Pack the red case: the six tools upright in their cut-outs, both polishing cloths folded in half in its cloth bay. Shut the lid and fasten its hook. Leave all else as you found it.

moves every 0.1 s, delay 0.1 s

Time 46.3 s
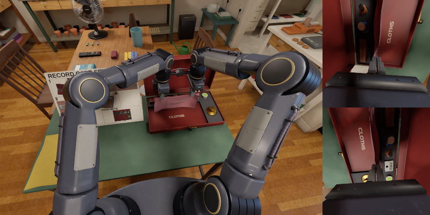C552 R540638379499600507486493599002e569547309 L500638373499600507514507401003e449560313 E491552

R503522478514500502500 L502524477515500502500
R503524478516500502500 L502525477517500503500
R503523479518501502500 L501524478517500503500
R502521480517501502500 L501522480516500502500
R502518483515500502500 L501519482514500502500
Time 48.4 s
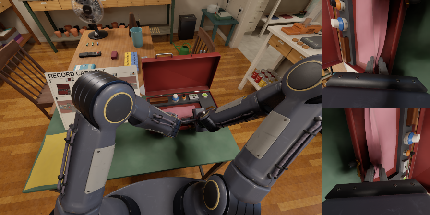C552 R542661359492581558488442580013e575544301 L502661353492581558511558419014e471548296 E491552

R498485489498501500500 L498485489498500500500
R497473480496501500500 L496473481496500499500
R495476480494500499500 L494475482495500499500
R494490490493500499500 L494490491494500499500
R494496498493500499500 L494496497493500499500
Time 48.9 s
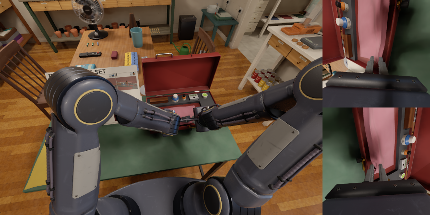C552 R541653353493586551488448585013e568535290 L501653348493585552512552416014e462542292 E491552

R494496498494501499500 L494496497494500499500
R493494496494500499500 L494495495494500499500
R494495496494500499500 L494496495494500499500
R493496496493500499500 L494496496493499499500
R493497495493500499500 L494496496493500499500
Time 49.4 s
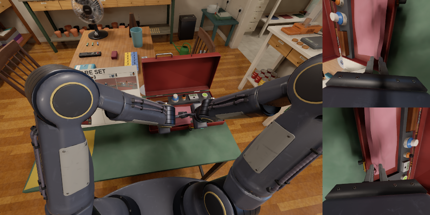C552 R538651352495591541488458590013e565534288 L498651346494591541513542410014e454542294 E491552

R493496495493500499500 L493495496493500499500
R488492492487500498500 L486492492487500498500
R478487487477500497528 L478488487478500497528
R466485483474499497500 L468485483475499496500
R458486481478498497500 L462486480478498496500
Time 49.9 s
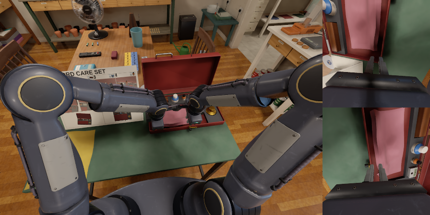C552 R529646347498599513487487598017e565536293 L489646341497599513514514402014e438543296 E491552

R450490481486496498500 L453490477486497497500
R442495481494495499500 L445496474494495498500
R438498481499495500500 L440499473498494500500
R436500482500494500500 L439500473499494500500
R438501483500494500500 L440501475500494500500
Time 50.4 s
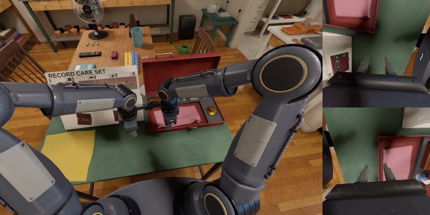C552 R499643338500600500478500598041e552539303 L461644329501600500523500403042e419538281 E491552

R438501482500494500500 L439501475500494501500
R437500482500494501500 L440501474500494501500
R436500482500494501500 L440501473500494500500
R439501483500494501500 L441501474500494500500
R438501482500494501500 L441500475500494501500
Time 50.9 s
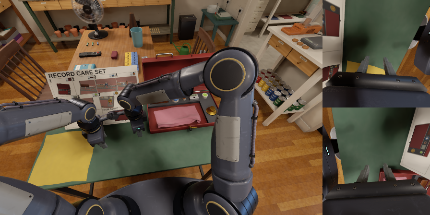C552 R466644330500600499467500594041e529544310 L429645316501600501533500406042e412534259 E491552

R438501482500494500500 L441500474499494501500
R437500482501494500500 L440501474499494501500
R438500483501494501500 L441501475500494501500
R437500482500494501500 L440500474500494501500
R439501483500494501500 L441500474500494500500
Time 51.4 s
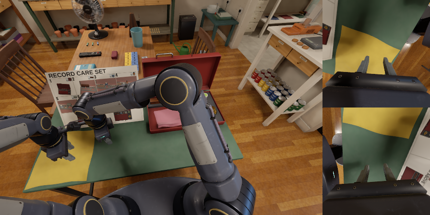C552 R433645321500600500457500590041e504555309 L397645303500600500544500410042e413533248 E491552

R439500483500494501500 L442500475500495500500
R441500483500495501500 L444501475500495501500
R443500484501495501500 L446501476500495501500
R456500488501496501500 L458500481500496501500
R477499493 L478499490
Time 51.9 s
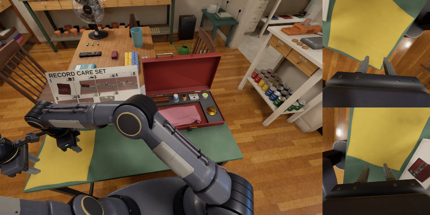C552 R403645313500600500449500586041e480574299 L369646292501600501552500414042e410534250 E491552

R495498499
hold
hold
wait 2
R502499500
L502499500
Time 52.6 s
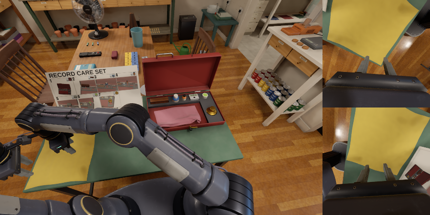C552 R402645313500600500449500586041e478575299 L368646291500600501552500415042e409535250 E491552

hold
hold
hold
R503509500500510500500 L497508515500510500500
R505520501500521500500 L494518530500520500500
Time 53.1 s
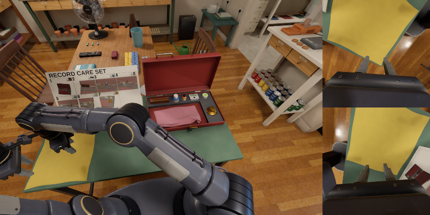C552 R402646313499600500453500588041e478575299 L367647294500600501547501412042e408535252 E491552

R505526502500526499500 L492524537499525500500
R505526501500525499500 L493525535500525500500
R504529500500517500500 L495528525500518500500
R504532500500510500500 L498531516500511501500
R502525501 L500524507500505501500
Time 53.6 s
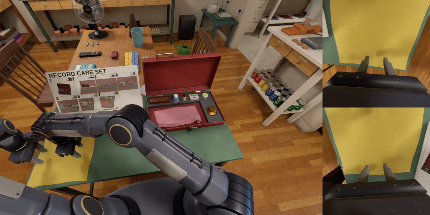C552 R404662314500600500487500599041e477579300 L364662309500600499514499401042e396545266 E491552

R502515500 L500514502
R501505499 L500505499501500500500
hold
R502501499500500500500
hold
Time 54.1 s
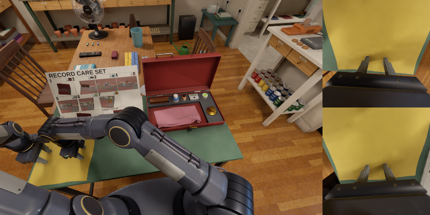C552 R404665314500600500488500599041e476581300 L364665310500600500512500401041e394547268 E491552

hold
R502502499
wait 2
R502502499500500500490 L501501498500499500490
R502502499500500500490 L501501498500499500490
R502502499500499499490 L501501498500500500490
hold
R502502499500500500500
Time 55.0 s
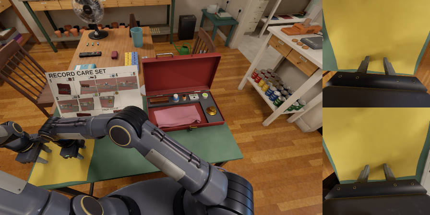C552 R404665314500600500488500599035e476581300 L364665310500600500512500401035e394547268 E491552

R501502499500500500490 L501501499500499500490
R501502499500500500490 L501501499500499500490
R501502499500500500490 L501501499500500500490
R501502499500500500490 L501501499500500500490
R502502499500499500493 L501501498500500500490
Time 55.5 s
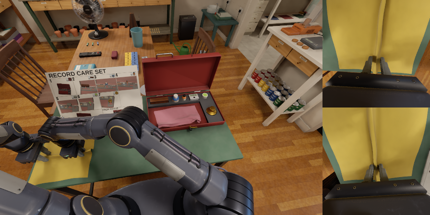C552 R404665314500600500488500599013e477581300 L364665310500600500512500401019e394547268 E491552

R502502499500499500493 L501501498500499500491
L501501498500499500493
L501501499500500500495
hold
hold
